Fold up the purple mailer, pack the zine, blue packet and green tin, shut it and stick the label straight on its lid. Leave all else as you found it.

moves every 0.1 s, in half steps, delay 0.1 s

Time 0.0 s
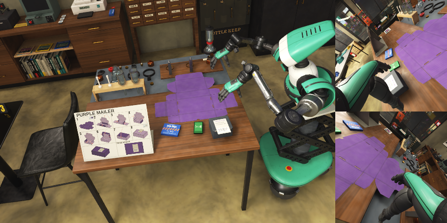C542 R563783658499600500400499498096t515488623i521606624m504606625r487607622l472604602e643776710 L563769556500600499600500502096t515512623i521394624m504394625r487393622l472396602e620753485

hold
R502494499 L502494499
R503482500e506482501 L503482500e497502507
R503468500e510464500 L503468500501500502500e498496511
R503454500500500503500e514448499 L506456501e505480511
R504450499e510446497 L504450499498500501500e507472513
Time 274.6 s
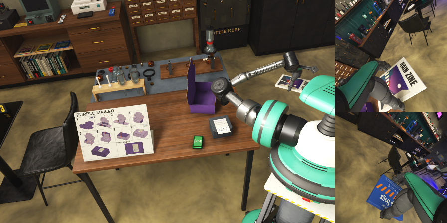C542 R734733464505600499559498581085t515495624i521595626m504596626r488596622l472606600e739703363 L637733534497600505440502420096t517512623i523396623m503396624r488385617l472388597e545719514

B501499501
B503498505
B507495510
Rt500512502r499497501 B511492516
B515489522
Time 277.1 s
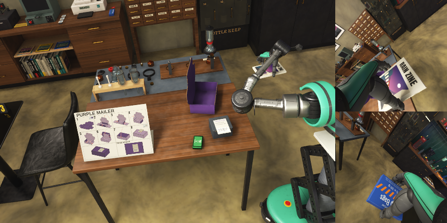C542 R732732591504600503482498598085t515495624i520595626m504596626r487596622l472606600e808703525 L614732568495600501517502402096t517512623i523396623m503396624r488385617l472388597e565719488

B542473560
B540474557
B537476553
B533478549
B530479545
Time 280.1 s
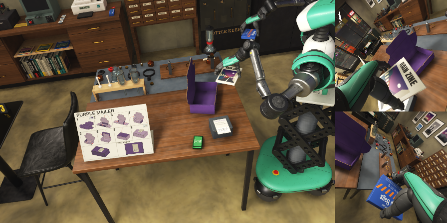C542 R608732671500600505409498541085t515495624i520595626m504596626r488596622l472606600e706703697 L560732562496600497591502458096t517512623i523396623m503396624r488385617l472388597e598719476

B537483556
B533484551
B529486545
B525488538
B520490531
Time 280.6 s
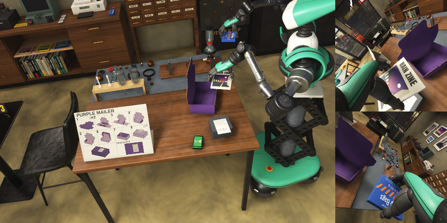C542 R576733670499600505403498522085t515495624i520595626m504596626r488596622l472606600e666703714 L550733553497600496597502477096t517512623i523396623m503396624r488385617l472388597e604719476

B514493523
B509495514
hold
hold
hold
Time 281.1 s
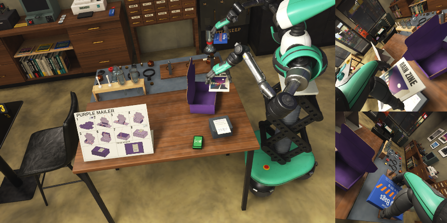C542 R564733668499600505401498515085t515495624i520595626m504596626r488596622l472606600e651703718 L546733549497600496599502484096t517512623i523396623m503396624r488385617l472388597e606719477

hold
hold
hold
hold
hold
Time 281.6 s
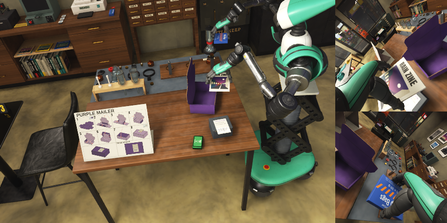C542 R564732668498600505401498515085t515495624i520595626m504596626r488596622l472606600e652703718 L547733549497600496599502484096t517512623i523396623m503396624r488385617l472388597e606719477

hold
B503501500
B510503500
B517506500
B520507500
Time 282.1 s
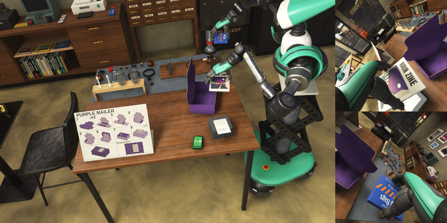C542 R564732667498600505401497515085t515495624i520595626m504596626r488596622l472606600e650703718 L546732549497600496599503484096t517512623i523396623m503396624r488385617l472388597e605719476

B516505500
hold
hold
hold
hold
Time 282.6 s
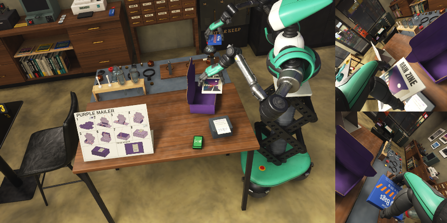C542 R555733666499600505401498515085t515495624i520595626m504596626r488596622l472606600e643703717 L538733548498600496599502484096t517512623i523396623m503396624r488385617l472388597e598719475

hold
hold
hold
hold
hold
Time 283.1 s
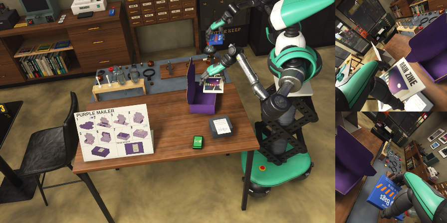C542 R556733666498600505401498515085t515495624i520595626m504596626r488596622l472606600e644703717 L538733548497600496599502484096t517512623i523396623m503396624r488385617l472388597e598719475

hold
L496496542
L489494584500502500500
L487494608
L487494608
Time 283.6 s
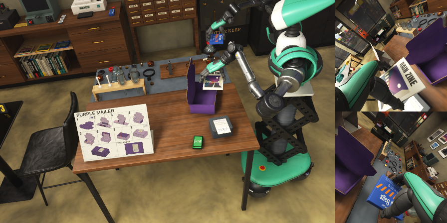C542 R557732666498600505401497515085t515495624i520595626m504596626r488596622l472606600e644703717 L538732556497600496599502483096t517512623i523396623m503396624r488385617l471388597e590721482

L491500605500502500500
L494508601e445496581
Ri501493501r500498500 L492524595
L491542590501502502500
L492556585
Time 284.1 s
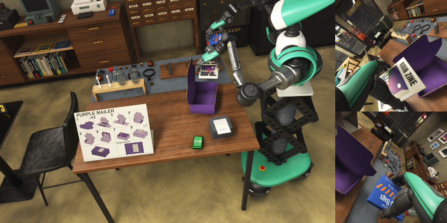C542 R557732666498600505401497515085t515495624i521595626m504596626r488596622l472606600e644703717 L535734583497600495598502482096t517512623i523396623m503396624r488385617l471388597e573721504

L492562577
L495578558
L498592538
L500598527e505540506
L499598526e506538508
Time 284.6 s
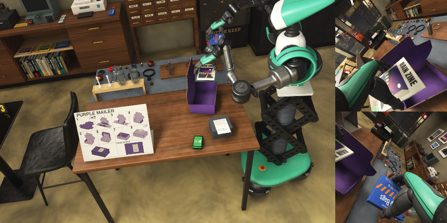C542 R556732667498600505401498515085t515495624i521595626m504596626r488596622l472606600e644703717 L533753601497600495598502481096t517512623i523396623m503396624r488385617l471388597e569729517

L497600527e507540513
L498600528500502500500e508540514
L500600527e508540519
L499592526e510538520
L500558517e507524513
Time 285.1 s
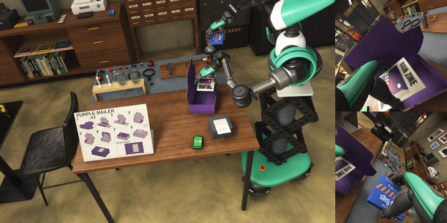C542 R556732666498600505401498515085t515495624i521595626m504596626r488596622l472606600e644703717 L532779608497600495598502481096t517512623i523396623m503396624r488385617l471388597e571739521

hold
hold
L500498497
hold
hold
